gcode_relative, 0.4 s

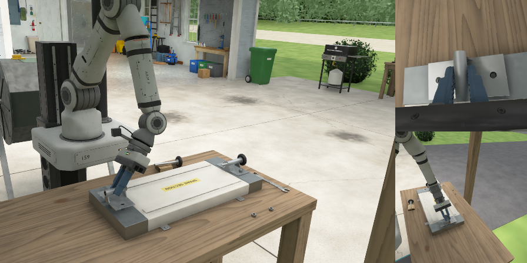R 466 -88 86, 10 -62 -78, -98 6 -17, 17. Base. Camera 1263 -531 563, -69 65 -31, 67 74 6

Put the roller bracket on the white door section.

G91 G1 X-0.1 Y0.7 Z-10.5 A0.0 B0.0 C0.0 S9.6
